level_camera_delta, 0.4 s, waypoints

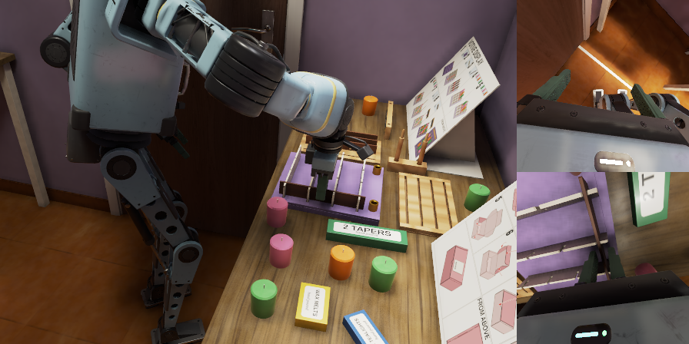R 169 598 831, 1 100 0, -28 0 -96, 20. L -240 810 1371, 54 84 4, 19 -7 -98, 110. Base. Camera 1447, 2 55 83, 100 -3 0

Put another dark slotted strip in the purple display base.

R510456530 L500500500 B500500500
